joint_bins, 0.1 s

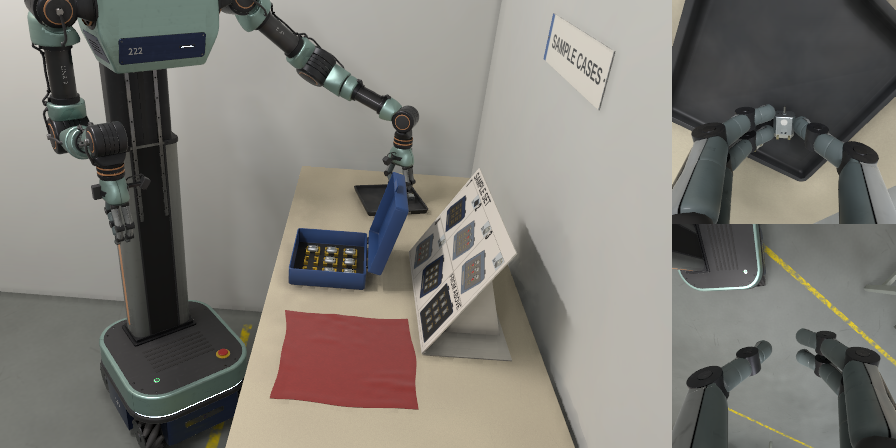R joints -9 0 120 0 -111 0, 355 -235 127, 0 0 -100, 100 1 0, 23, tips 0 -21 145, 12 20 147, -12 20 147. L joints 6 49 51 53 -71 -25, 362 650 34, 0 0 -100, -100 -9 0, 17, tips 0 17 145, 12 -17 146, -12 -17 147. Torso joints 848. Base. Camera 1625 -607 845, -69 55 -47, 60 80 5

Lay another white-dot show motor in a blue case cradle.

128 128 128 128 128 128 47 128 128 128 128 128 128 128 128 128 121 132 145 131 123 137 5 128 128 128 128 128 128 128 128 128 128 128 128 128
